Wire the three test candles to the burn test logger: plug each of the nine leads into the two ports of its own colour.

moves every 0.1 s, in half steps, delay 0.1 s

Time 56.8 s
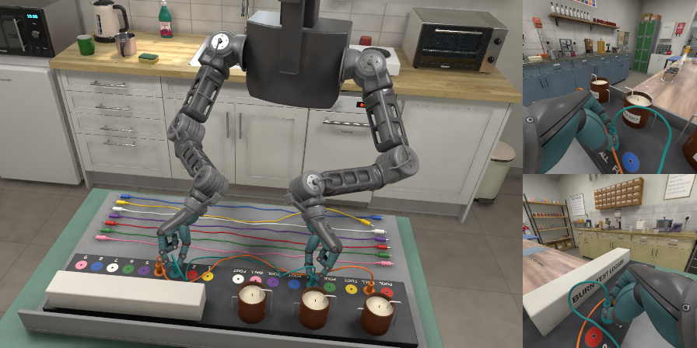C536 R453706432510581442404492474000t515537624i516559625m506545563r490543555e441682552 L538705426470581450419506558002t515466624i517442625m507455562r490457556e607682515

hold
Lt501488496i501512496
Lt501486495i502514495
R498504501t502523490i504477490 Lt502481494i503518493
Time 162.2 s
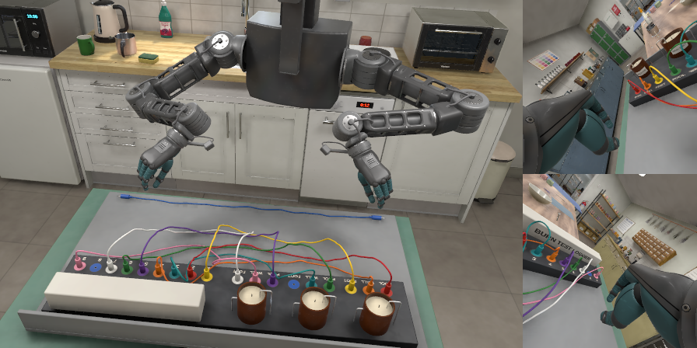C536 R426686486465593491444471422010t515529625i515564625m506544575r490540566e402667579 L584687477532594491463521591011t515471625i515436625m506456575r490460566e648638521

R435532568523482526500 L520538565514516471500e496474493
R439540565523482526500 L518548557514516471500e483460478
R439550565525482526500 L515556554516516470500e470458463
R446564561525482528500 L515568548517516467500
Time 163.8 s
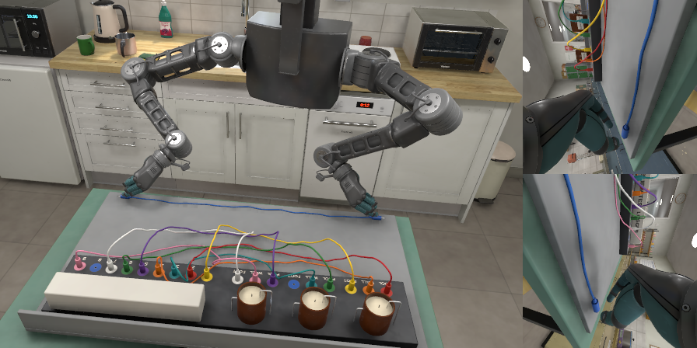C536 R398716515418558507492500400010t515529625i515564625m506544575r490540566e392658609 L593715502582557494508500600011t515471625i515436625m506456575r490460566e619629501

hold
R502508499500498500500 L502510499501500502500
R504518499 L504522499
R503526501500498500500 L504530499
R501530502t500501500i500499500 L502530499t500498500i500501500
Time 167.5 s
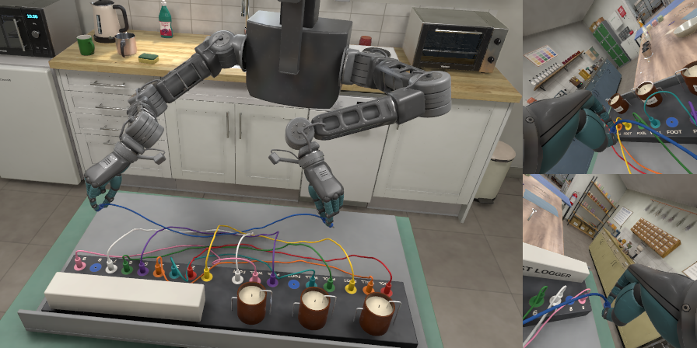C536 R404680452477597488432476431001t515536624i516559625m506545562r490543555e409663564 L543678445517598486452520586000t514464624i519442625m507455563r490457556e610616499

R499500416477520474500t503521492i504480492 L434498424482482531500e443516486
R498512421475520474500 L435506426485482532500t506480492
R496534440475520474500 L444526436485484532500
R490558469475520474500e515518495 L460554454483484533500
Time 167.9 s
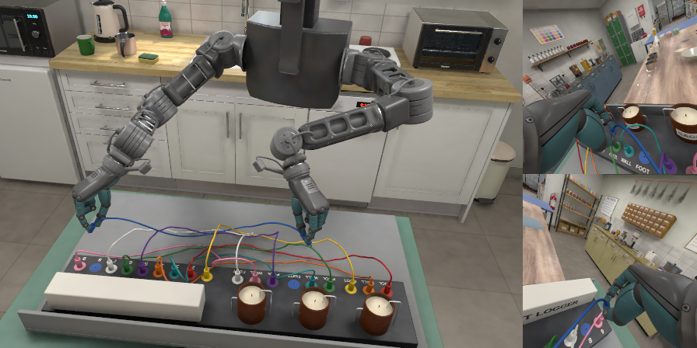C536 R405681435493597475419480445000t513537623i522558625m506545562r490543555e420661552 L529678430498597477438517576000t513464623i520442625m507455563r490457556e599620496

R487574498477522474500t507519493i497480491 L480574477482484531500t508480492
R485570511477522472500t509517494i497482492 L499578496482484531500
R488554514477520472500t509511497i496488495 L511570507485484532500t507483494i499516493e527538500
R486542517477520474500t508508498i498492497 L514558512485484532500t506490497i498510496
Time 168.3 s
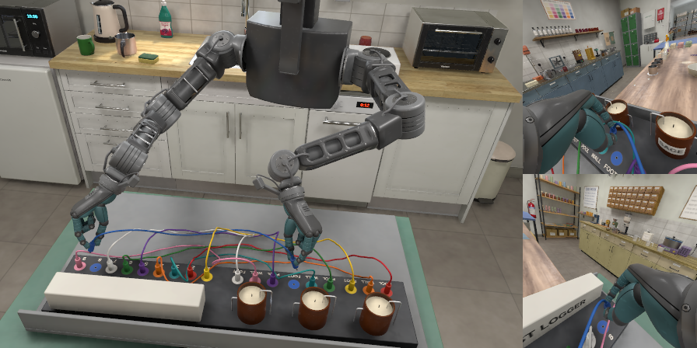C536 R403694433507591460408490461000t513536624i519558625m506545562r490543555e422666553 L525692425480592465426510567000t514464624i519442625m507455563r490457556e596630495

R488532516480518477500 L510544513486486528500t505492498i498508498
R492524513484514484500t502510497i501493498 L508532512489488520500i501507498
R496514508491508490500t499510497 L504518507493492513500t498490497i501509497
R499506503t497511497i501491498 L503508501
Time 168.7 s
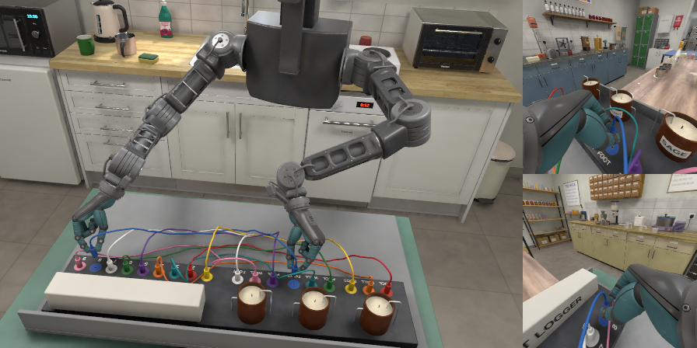C536 R401700436514584447404499473002t519535624i516559625m506545562r490543555e421673559 L527700427469584455419502559002t519465624i516441625m507455563r490457556e601636496

L500504500
R500502500
Rt500511496i502489496
hold
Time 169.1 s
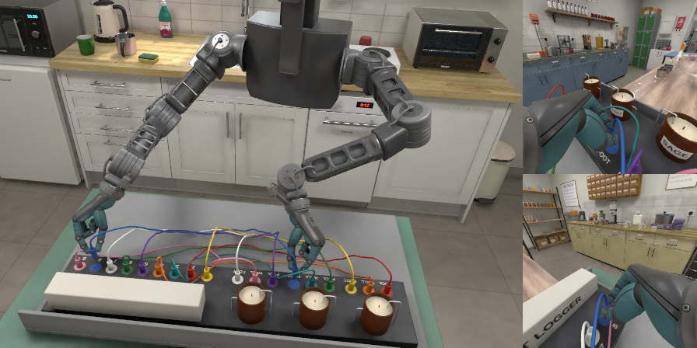C536 R401700436515583446404500473002t516536624i516559626m506545562r490543555e421674560 L527701427468583454419501558002t515464624i516441625m507455563r490457556e602637496

hold
hold
R500506494500500506500 L501510497
R500512487500500513500 L501522496501500497500
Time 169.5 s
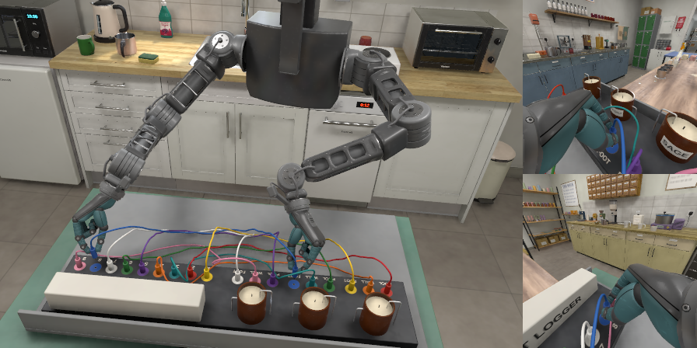C536 R401700436515583447404500473002t516535624i516559625m506545562r490543555e421674560 L527701427468583454419501558002t515464624i516441625m507455563r490457556e602637496

R503516489 L501526496
R501514496499500504500 L499520498
R498516501 L500516500
R500518500 L500514500
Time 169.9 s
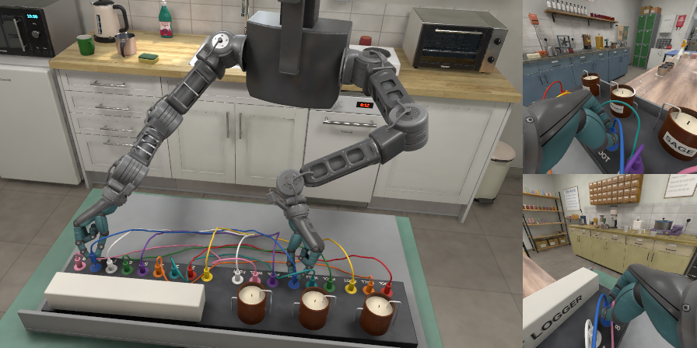C536 R401703434510584446404494473002t516535624i516559625m506545562r490543555e422674558 L527705426469584455419502558002t515464624i516441625m507455563r490457556e601639496

R500516500 L500514500
R500512500 L500514500t501489497i502510497
Lt501487496i502513496
Lt501484495i503515495
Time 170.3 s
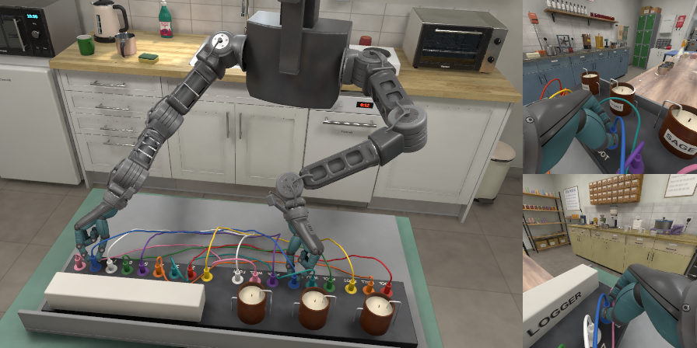C536 R401706434510584446404494473001t516535624i516559625m506545562r490543555e423675559 L527707426469583454419502558001t516464624i516441625m507455563r490457556e600640496

Rt501513496i502488496 Lt501483494i503517494
Rt500512497i501489497 Lt501480492i503519492
R500504500t501515495i502486495m500500501 L503506503500500500500t501476490i503523490
R501508502497500497500t501520493i503481493 L504512505497500503500t502475489i504525489
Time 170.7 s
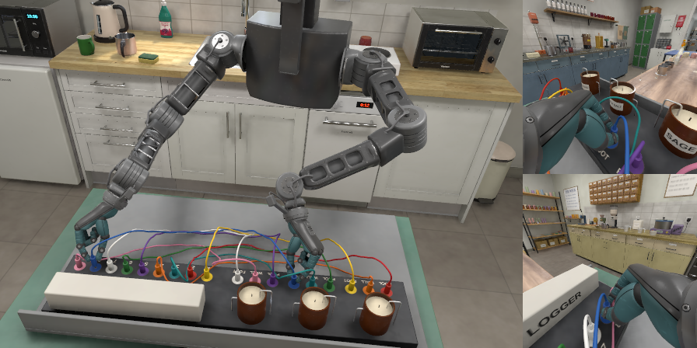C536 R401706434510584446404494473001t516536624i516559626m506545562r490543555e423675559 L527707426469583454419502558000t516463624i516441625m507455563r490457556e600640496

R499514504496500495500t502522491i504478491 L504518507493500504500t502475489e507504502
R500518506497500497500t502525490i504476490 L504522507495500504500
R502522506t502527488i505474488 L504526507496500501500
R502526508498500501500 L505526509498500501500
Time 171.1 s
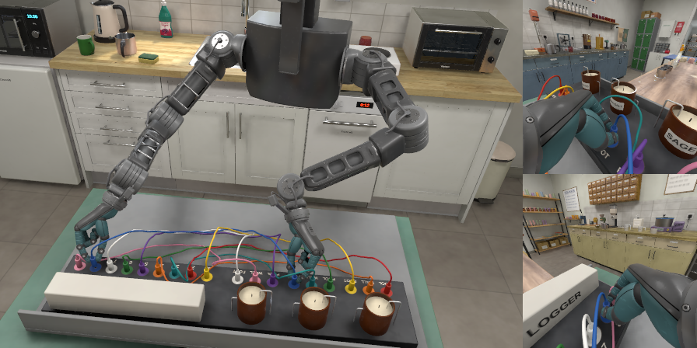C536 R401707434512582444404495473000t516536624i518559626m506545563r490543555e423676560 L527708426466580451419502558000t517463624i516441625m507455563r490457556e601640496

R501524510496500499500 L504530511498500501500
R502530512496500499500 L504530511498500501500
R504532513498500501500 L504534511498500501500e501524504
R504532511500500500500 L504532511
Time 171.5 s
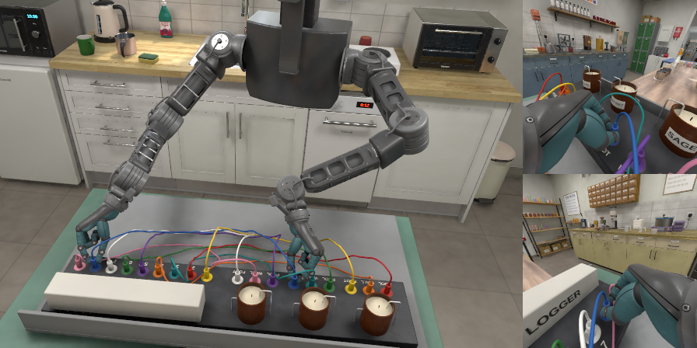C536 R401708435511580440404494473000t517537624i516559626m506545563r490543555e422678562 L527710428466579448419503558000t518461623i516443625m507455563r490457556e602642497

Lt502484493i504518492
Rt502516493i504480490 Lt502484493i504519491
R505500496 Lt499504503i500499502m500501512r500503510
Rt500485503i499510501m500499508r500498508 Lt499514503i499490502m500501508r500502507
